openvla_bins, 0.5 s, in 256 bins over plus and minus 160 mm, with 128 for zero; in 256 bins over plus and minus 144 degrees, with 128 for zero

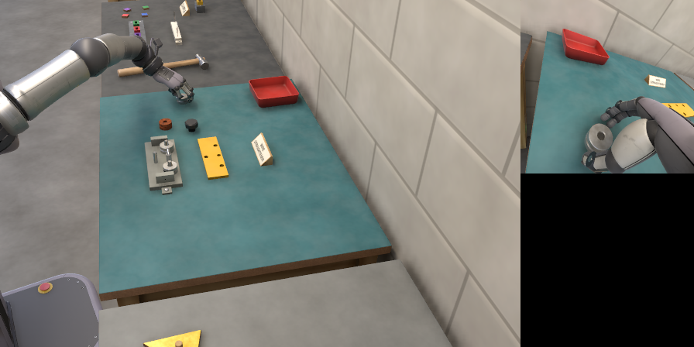R -239 -238 1648, 17 56 81, 85 32 -41, 47, tips 13 9 104, 20 69 105, 5 69 105, -9 34 55. Base. Camera 830, 1 -80 -60

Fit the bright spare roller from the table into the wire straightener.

128 129 128 128 128 128 119 128 132 128 128 124 128 128 124 128 128 128 128 128 128 128
